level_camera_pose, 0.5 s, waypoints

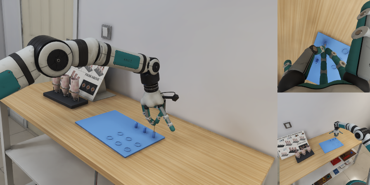R 123 460 940, 24 97 7, -94 25 -24, 2, tips 0 -5 146, 112 -37 130, 7 9 147, -7 9 147, -112 -36 130. Base. Camera 1372, 4 34 94, 99 -11 0
R531615485524597507406525476002t500500500i500500500m500500500r500500500l500500500 B500500500

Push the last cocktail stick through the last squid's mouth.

R529607486524597506406525476000t500501498i500501501r501499499l499500499
